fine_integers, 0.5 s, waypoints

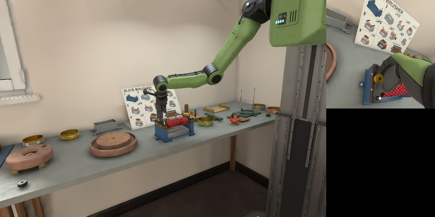R 431 -475 125, 4 11 -99, -41 -91 -12, 24, tips 15 27 124, 24 67 125, 6 66 125, -10 43 56. Base. Camera 829 452 438, -40 -88 -25, -90 42 -5
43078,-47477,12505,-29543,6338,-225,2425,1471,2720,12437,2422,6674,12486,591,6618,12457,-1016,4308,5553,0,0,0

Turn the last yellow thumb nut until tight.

42969,-47415,12488,-30724,-1747,-126,3026,1473,2521,12438,2318,6903,12498,591,6973,12464,-1015,4205,5705,-1,0,1
